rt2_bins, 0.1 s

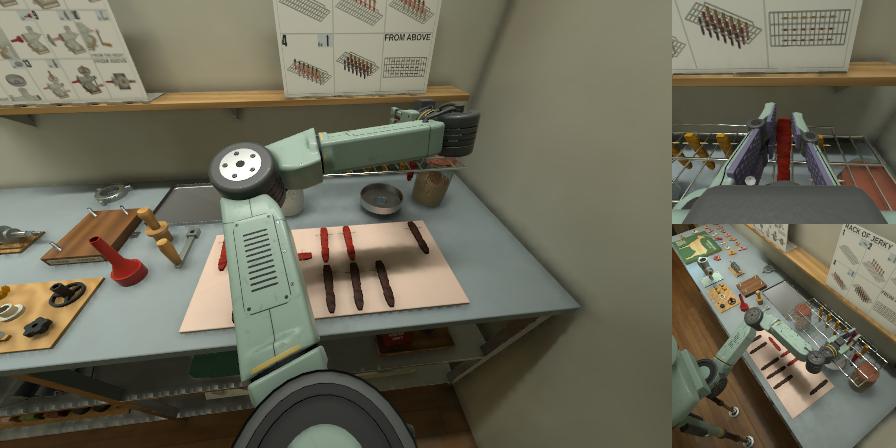R 855 -252 274, 98 5 -19, 4 -100 -3, 19. Base. Head -6 43. Camera 239 -9 476, 73 -8 -68, -11 -99 0

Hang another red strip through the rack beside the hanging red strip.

0 123 128 116 128 127 128 233 128 128 128 128 128
